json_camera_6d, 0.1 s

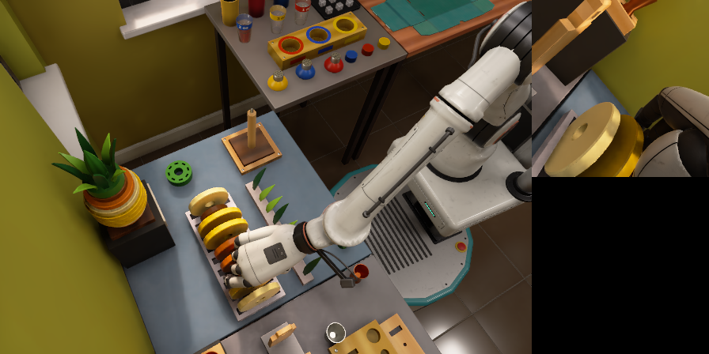R -43 220 922, -34 28 90, -86 30 -42, 42, tips 21 23 177, 21 111 178, 9 61 93, -14 58 83, -30 58 75. Base. Camera 982, 4 -48 -88
{"arm": {"position": [-0.043, 0.220, 0.922], "rotation": [0.387, 0.911, -0.138, -0.855, 0.299, -0.423], "gripper": 0.042, "thumb": [0.021, 0.023, 0.177], "index": [0.021, 0.111, 0.178], "middle": [0.009, 0.061, 0.093], "ring": [-0.014, 0.058, 0.083], "little": [-0.030, 0.058, 0.075]}, "base": [0.000, 0.000, 0.000]}

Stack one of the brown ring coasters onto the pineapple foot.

{"arm": {"position": [-0.042, 0.208, 0.901], "rotation": [0.387, 0.912, -0.139, -0.855, 0.299, -0.423], "gripper": 0.027, "thumb": [0.023, 0.041, 0.174], "index": [0.023, 0.092, 0.175], "middle": [0.009, 0.062, 0.091], "ring": [-0.014, 0.059, 0.080], "little": [-0.030, 0.058, 0.073]}, "base": [0.000, 0.000, 0.000]}
